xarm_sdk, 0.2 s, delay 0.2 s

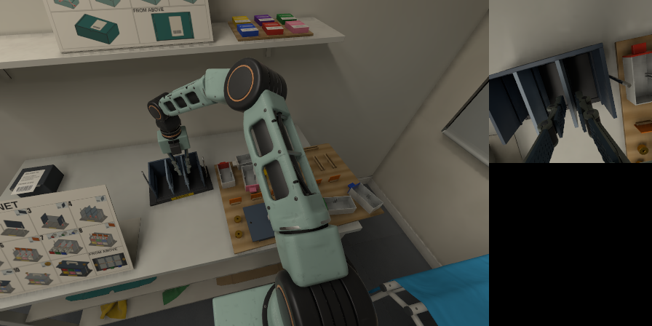R 584 240 114, 0 0 -100, 11 -99 0, 20. Base. Head -12 47. Camera -2 118 740, 66 -14 -73, -21 -98 0
arm.set_servo_cartesian([584.2, 239.8, 114.0, -179.9, -0.2, 6.6])
arm.set_gripper_position(123)
base.move(0.0, 0.0, 0.0)
head.move(-12.1, 47.2)

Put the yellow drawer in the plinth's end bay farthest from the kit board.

arm.set_servo_cartesian([584.1, 239.3, 130.0, -179.9, -0.3, 6.5])
base.move(0.1, -0.1, 0.0)
